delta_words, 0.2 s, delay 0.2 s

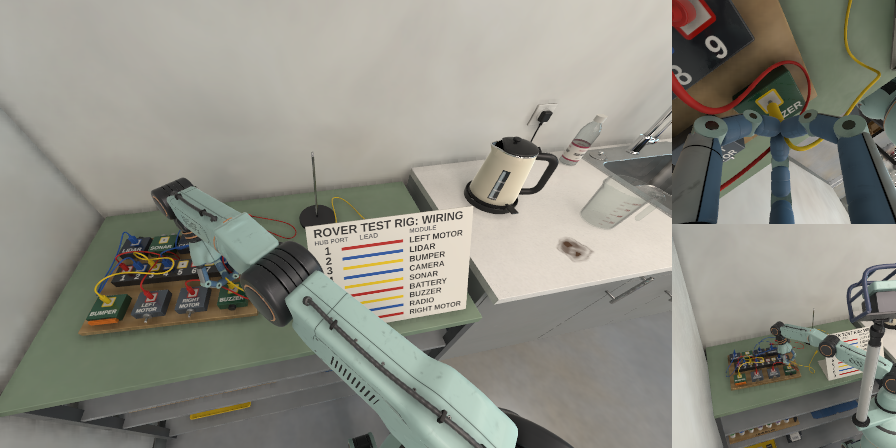R -289 611 361, 25 93 -28, 55 -37 -74, 3, tips 0 -12 135, 8 0 133, -8 0 132. Base. Camera 1554, 0 73 68, 100 0 0

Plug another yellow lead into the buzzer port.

R down 4 tipaway 0 close 3t500502499i492498494m507498496 B500500500
